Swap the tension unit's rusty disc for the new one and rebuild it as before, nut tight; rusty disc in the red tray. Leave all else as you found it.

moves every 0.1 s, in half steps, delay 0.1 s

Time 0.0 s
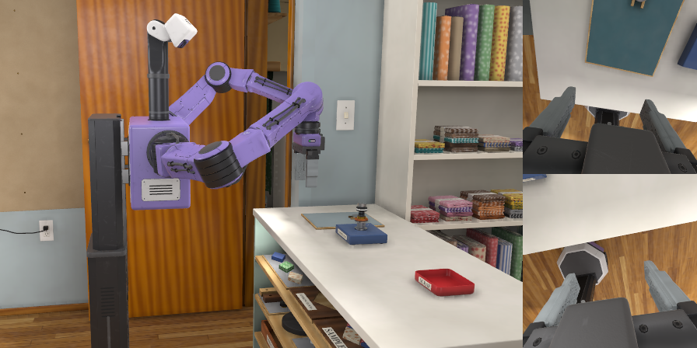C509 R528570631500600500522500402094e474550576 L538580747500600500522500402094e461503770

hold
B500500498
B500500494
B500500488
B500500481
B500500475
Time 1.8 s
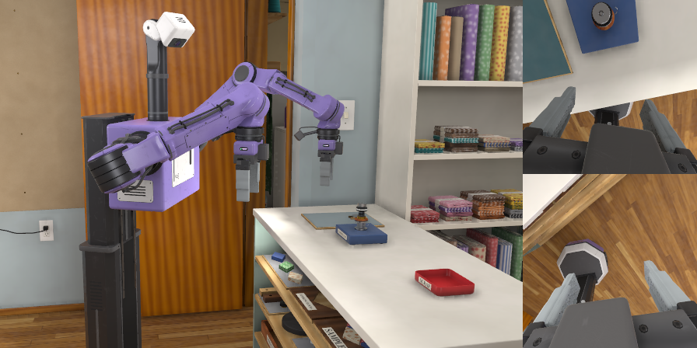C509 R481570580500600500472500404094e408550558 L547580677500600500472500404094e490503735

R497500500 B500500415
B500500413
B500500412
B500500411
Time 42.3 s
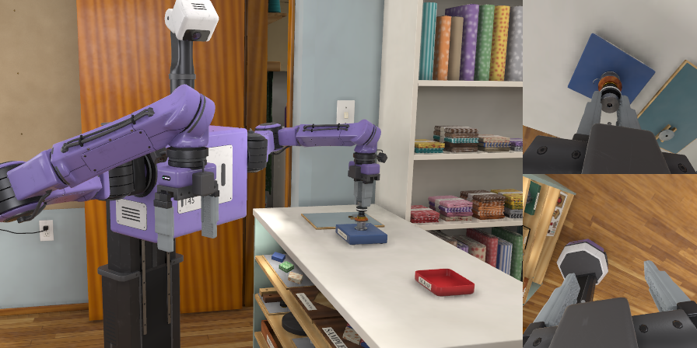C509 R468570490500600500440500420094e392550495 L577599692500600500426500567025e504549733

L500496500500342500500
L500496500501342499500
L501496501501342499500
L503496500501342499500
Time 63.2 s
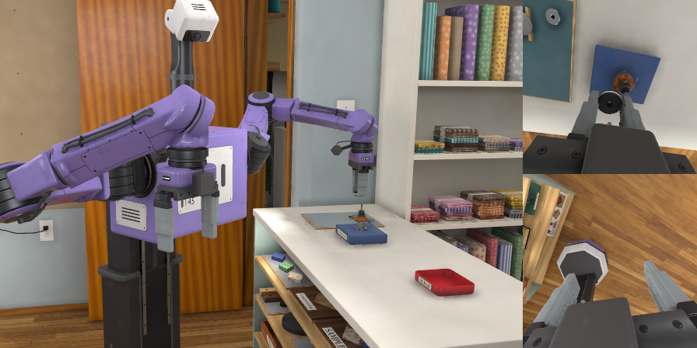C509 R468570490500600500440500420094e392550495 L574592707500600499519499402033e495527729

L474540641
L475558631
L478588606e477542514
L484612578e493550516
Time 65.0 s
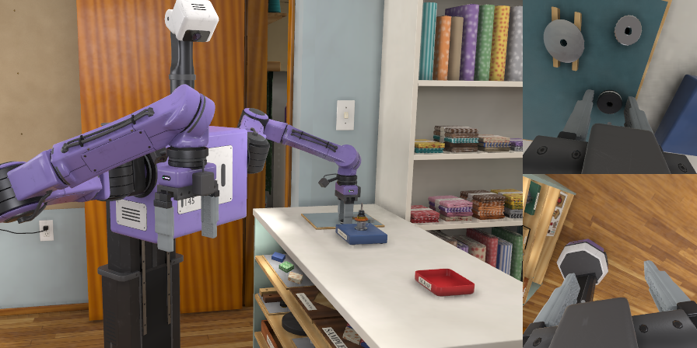C509 R468570490500600500440500420094e392550495 L570623731500600500519500402046e490540733

L500490500
L500476500
L500448500
L500416497
L501388487
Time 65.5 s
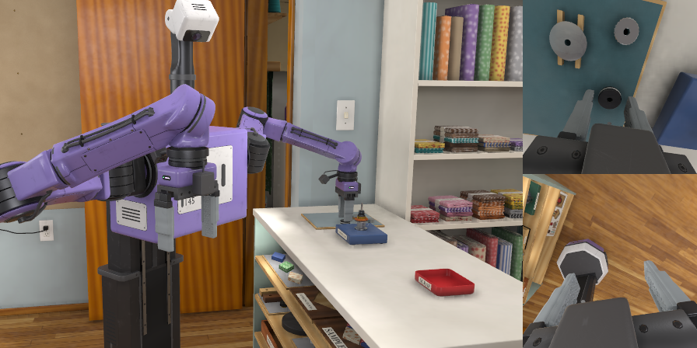C509 R468570490500600500440500420094e392550495 L570614730500600500520500402046e489538733

L506370472
L509374446500500500497
L514388418e510460487
L519418391500500500497e524464487
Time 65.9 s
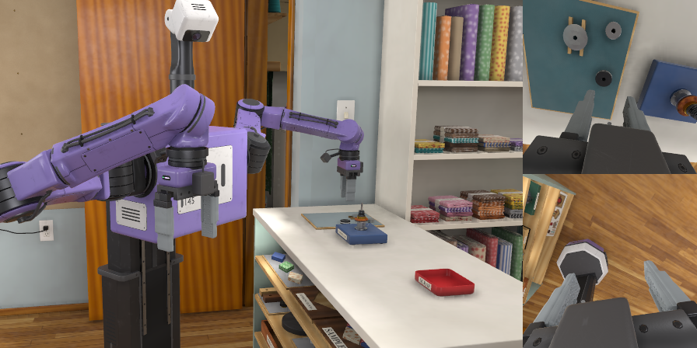C509 R468570490500600500440500420094e392550495 L571597724500600500520500402043e488531731

L523448373e542472489
L525476363e555480490
L526496362
L520508378499500501497
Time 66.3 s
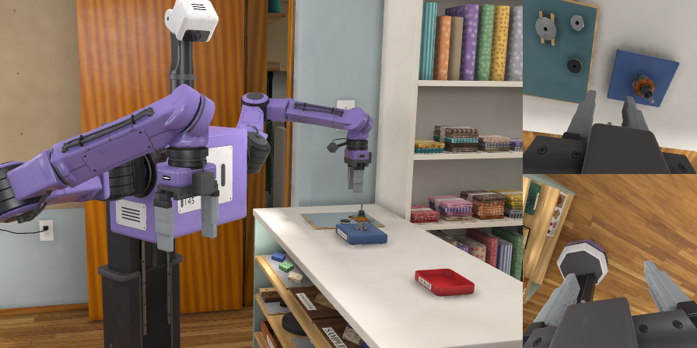C509 R468570490500600500440500420094e392550495 L574590704500600501520501402040e495527729

L516518408
L509520443
L504514470
hold
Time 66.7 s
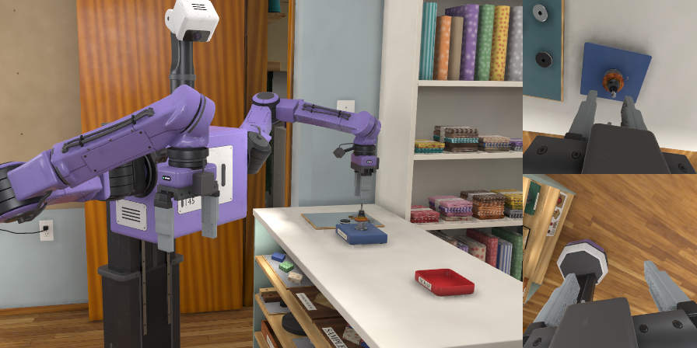C509 R468570490500600500440500420094e392550495 L576593692499600500520501402037e502527728

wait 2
L500500500
L500502500
L500514500
L500530500
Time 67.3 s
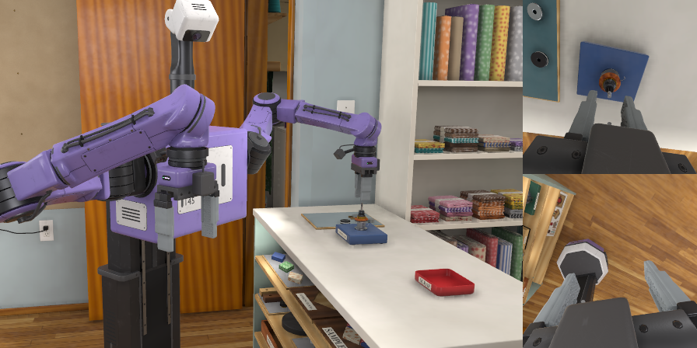C509 R468570490500600500440500420094e392550495 L576594691500600500520500402037e502527728

L500550500
L500564500
L500564500
L500556500
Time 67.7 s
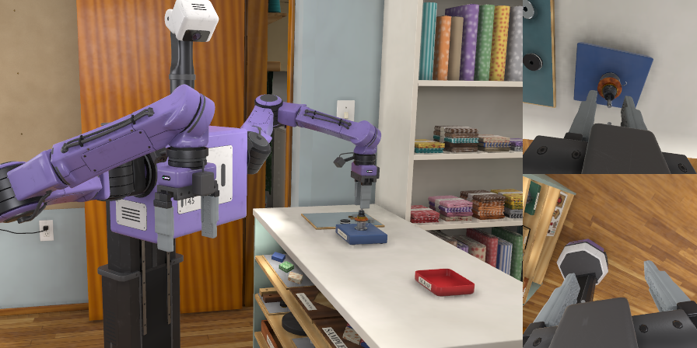C509 R468570490500600500440500420094e392550495 L576602691499600500520500402037e504529729

L499536501
hold
hold
L500502500500500500479
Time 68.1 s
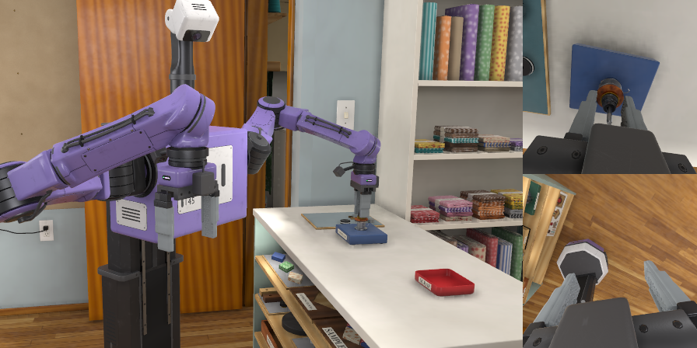C509 R468570490500600500440500420094e392550495 L576607691500600500520500402037e505530729

hold
hold
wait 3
L500484500500500500490
L500466500
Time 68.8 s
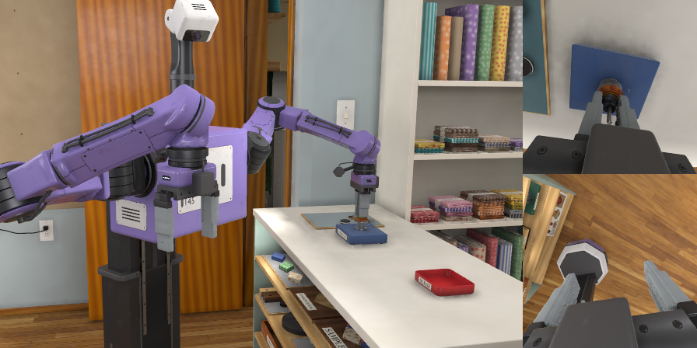C509 R468570490500600500440500420094e392550495 L576607691499600500520500402023e505530729

L500442500
L500426503
L503422523
L504430550
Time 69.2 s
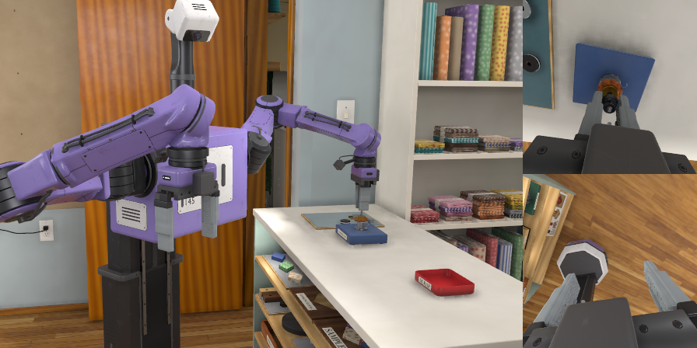C509 R468570490500600500440500420094e392550495 L576598692500600500520500402023e502528728

L508456591501500499500
L511486619
L512510637
L512526643
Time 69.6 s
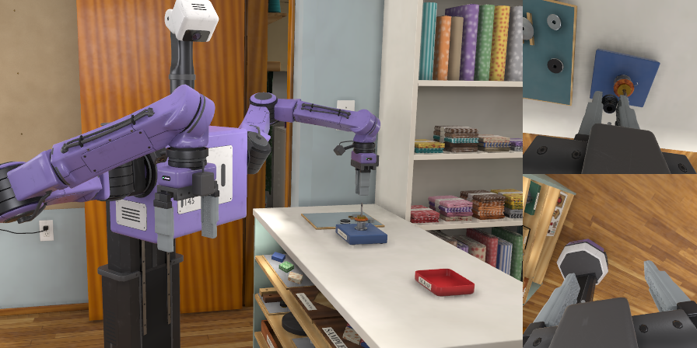C509 R468570490500600500440500420094e392550495 L578592708500600499520499402023e498528729

L512542637
L511562627
L508592602
L505614571
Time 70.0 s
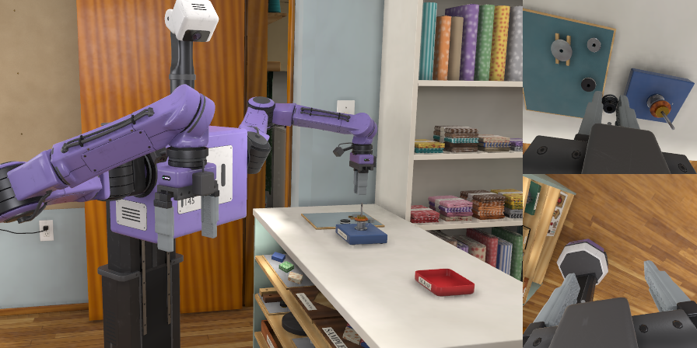C509 R468570490500600500440500420094e392550495 L580598726500600499520499402023e497533731

L503624540
L503616517
L500592506
L500566500
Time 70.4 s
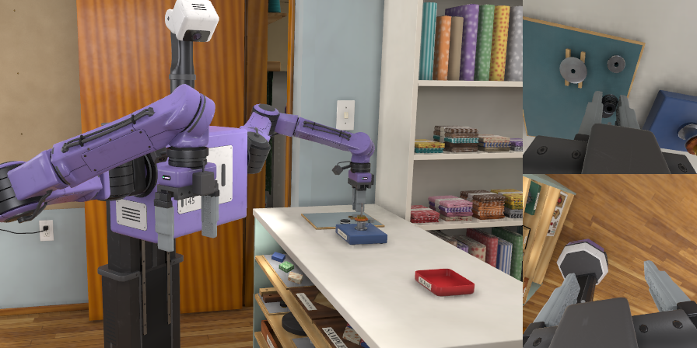C509 R468570490500600500440500420094e392550495 L581617733500600500520500402023e501538732

hold
L499518499
hold
hold
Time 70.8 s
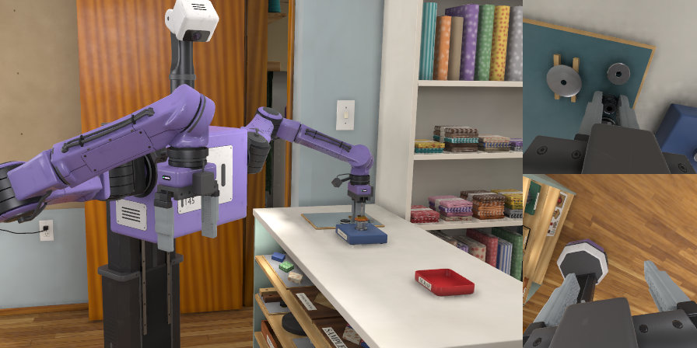C509 R468570490500600500440500420094e392550495 L581623733500600500520500402023e502539732

hold
L500500500500500500513
hold
hold
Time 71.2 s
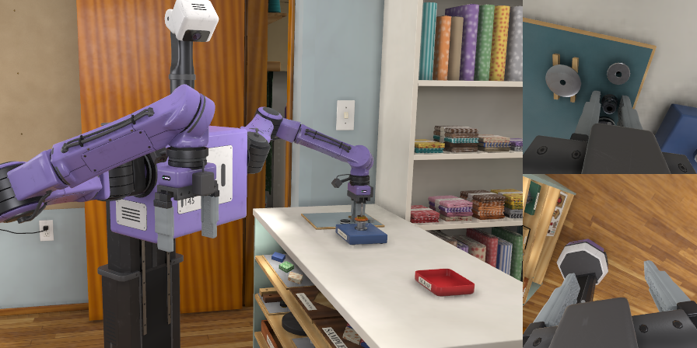C509 R468570490500600500440500420094e392550495 L581623733500600500520500402036e502539732

hold
L500496500
L500482500e496502501
L500462500e490498501
L500428497
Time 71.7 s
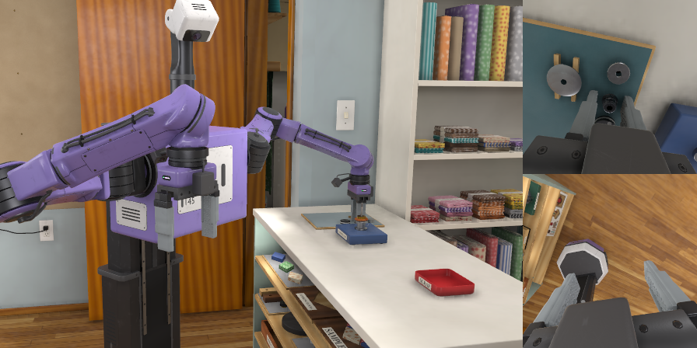C509 R468570490500600500440500420094e392550495 L581621733500600500520500402036e501539732

L500398492
L497374477
L496366459
L493378428
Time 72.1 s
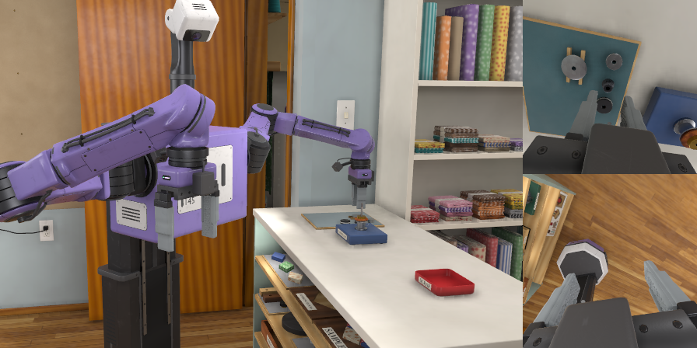C509 R468570490500600500440500420094e392550495 L580601729501600500520500402036e497534731

L490400400499500501503
L488434374
L486466359499500501504
L486490356
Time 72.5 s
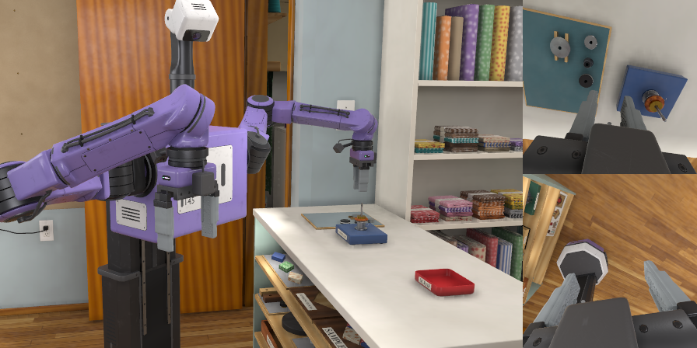C509 R468570490500600500440500420094e392550495 L578590710500600500520500402036e497528729

L486504361e531492492
L489514387
L492520418
L495518455
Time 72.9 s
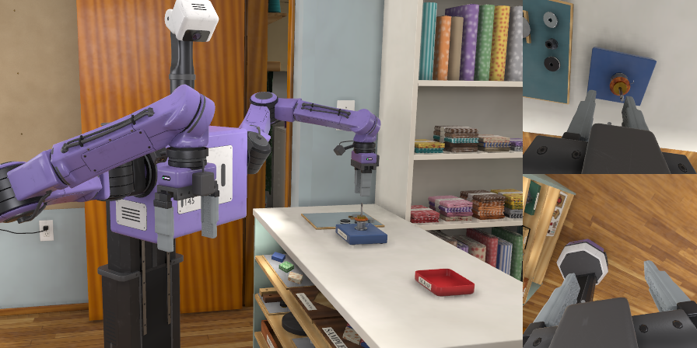C509 R468570490500600500440500420094e392550495 L577592694500600500520500402040e501527728

hold
L499504493500500500500
hold
hold
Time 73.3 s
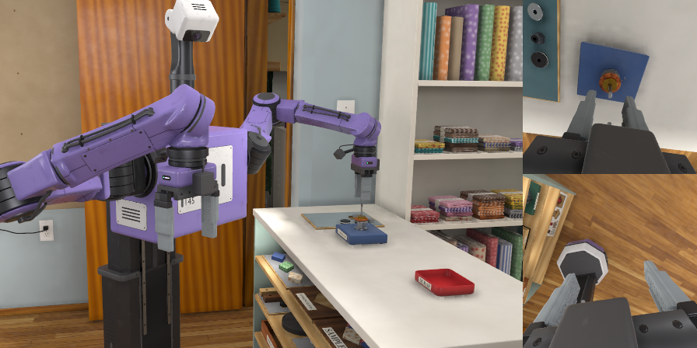C509 R468570490500600500440500420094e392550495 L576593691500600500520500402040e502527728

hold
L500516500
L500534500
L500556500
